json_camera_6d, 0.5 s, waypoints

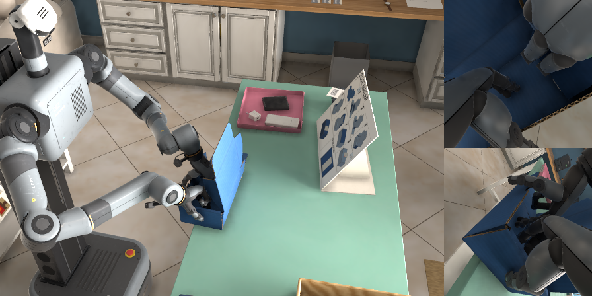R -65 213 1553, 46 75 47, 26 -62 74, 39, tips 16 25 123, 27 84 125, 6 76 124, -13 41 63. L -83 142 1662, -31 68 66, -93 -35 -7, 92, tips 17 5 123, 29 -103 125, 6 -104 124, -13 -40 66. Base. Camera 1985, -2 -77 -64
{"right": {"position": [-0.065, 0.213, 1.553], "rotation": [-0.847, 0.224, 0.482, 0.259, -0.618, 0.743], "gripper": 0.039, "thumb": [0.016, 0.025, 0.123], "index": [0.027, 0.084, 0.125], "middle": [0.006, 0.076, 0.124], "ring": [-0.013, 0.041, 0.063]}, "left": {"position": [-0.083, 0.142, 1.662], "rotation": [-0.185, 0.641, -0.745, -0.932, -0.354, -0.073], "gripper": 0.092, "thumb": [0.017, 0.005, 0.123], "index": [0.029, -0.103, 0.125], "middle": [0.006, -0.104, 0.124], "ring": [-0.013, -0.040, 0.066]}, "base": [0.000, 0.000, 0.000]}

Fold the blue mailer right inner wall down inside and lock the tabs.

{"right": {"position": [-0.062, 0.215, 1.554], "rotation": [-0.851, 0.222, 0.476, 0.267, -0.598, 0.756], "gripper": 0.016, "thumb": [0.018, 0.041, 0.120], "index": [0.027, 0.076, 0.124], "middle": [0.006, 0.068, 0.123], "ring": [-0.013, 0.042, 0.062]}, "left": {"position": [-0.087, 0.155, 1.675], "rotation": [-0.193, 0.636, -0.747, -0.905, -0.410, -0.116], "gripper": 0.095, "thumb": [0.017, 0.005, 0.123], "index": [0.029, -0.103, 0.125], "middle": [0.006, -0.111, 0.125], "ring": [-0.013, -0.040, 0.067]}, "base": [0.000, 0.000, 0.000]}
